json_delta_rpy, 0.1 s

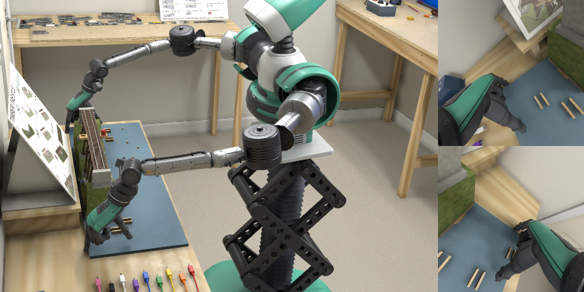R 631 -356 25, -21 1 -98, 98 -1 -21, 74, tips 15 -13 123, 15 108 122, 6 44 74, -10 40 66, -21 39 59. L 635 359 26, -20 0 -98, -98 0 20, 69, tips 16 9 124, 15 -106 124, 6 -43 74, -10 -40 66, -22 -39 60. Base. Camera 777 1657 981, -28 -84 -46, -96 29 6

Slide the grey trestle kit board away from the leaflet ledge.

{"right": {"position": {"x": -1.1, "y": -0.2, "z": -0.7}, "grip": 0.75}, "left": {"position": {"x": -0.9, "y": 0.0, "z": 0.1}, "grip": 0.68, "index": {"index_x": 0.0, "index_y": 0.7, "index_z": 0.9}}}
